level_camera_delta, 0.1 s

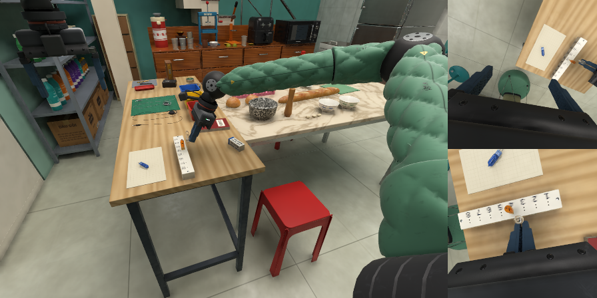R -114 398 639, -43 89 -13, -31 -1 95, 3. L -356 161 485, 0 100 0, 87 0 49, 110. Camera 1259, 0 57 82, 100 0 0

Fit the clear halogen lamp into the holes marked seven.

R511500463500500500502 L500501500500500500500
